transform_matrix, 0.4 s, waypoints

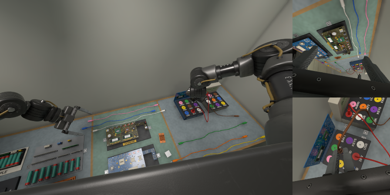R 523 -411 171, 37 -41 -83, -76 -66 -2, 11. L 421 291 203, 0 -57 -82, 91 -35 24, 110. Base. Head -9 53. Camera 125 -10 767, 60 -9 -80, -15 -99 0
right matrix: 0.539 -0.755 0.373 0.523 -0.636 -0.655 -0.407 -0.411 0.552 -0.018 -0.834 0.171; gripper: 0.011
left matrix: 0.425 0.905 0.000 0.421 0.741 -0.349 -0.573 0.291 -0.519 0.243 -0.819 0.203; gripper: 0.110
base: 0.000 0.000 0.000
head: -0.148 0.921

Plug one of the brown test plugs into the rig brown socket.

right matrix: 0.542 -0.748 0.384 0.527 -0.612 -0.664 -0.430 -0.415 0.577 -0.002 -0.817 0.094; gripper: 0.000
left matrix: 0.426 0.905 0.000 0.420 0.741 -0.349 -0.573 0.290 -0.519 0.244 -0.819 0.204
